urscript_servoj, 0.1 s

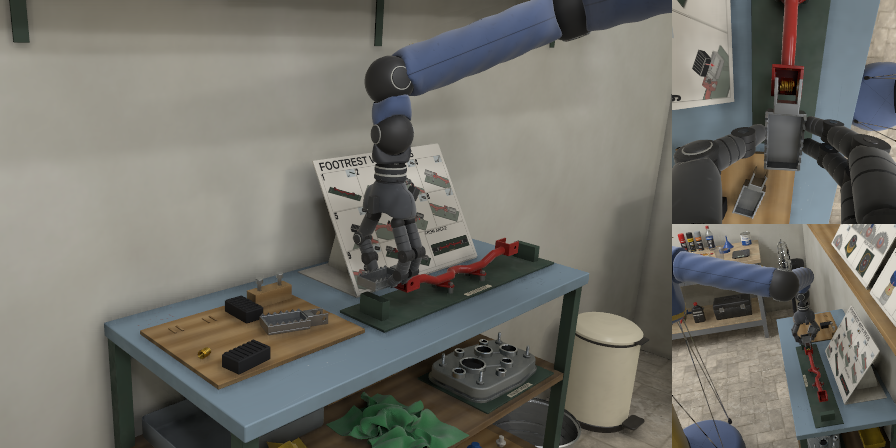R joints 77 44 -101 99 -72 -12 -18, 716 -265 924, -1 1 -100, -95 31 1, 44, tips 0 -33 176, 15 33 178, -15 33 178. Torso joints 924. Camera 231 864 1370, 45 -85 -28, -88 -48 3
servoj([1.3397, 0.7634, -1.7607, 1.7298, -1.2503, -0.2154, -0.3062])
rq_move(182)
set_thumb([0.000, -0.033, 0.176])
set_index([0.015, 0.033, 0.178])
set_middle([-0.015, 0.033, 0.178])
set_torso([0.924])

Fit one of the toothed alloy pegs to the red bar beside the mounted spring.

servoj([1.3364, 0.7638, -1.7615, 1.7288, -1.2468, -0.2182, -0.3085])
rq_move(206)
set_thumb([0.000, -0.019, 0.172])
set_index([0.015, 0.022, 0.175])
set_middle([-0.015, 0.021, 0.175])
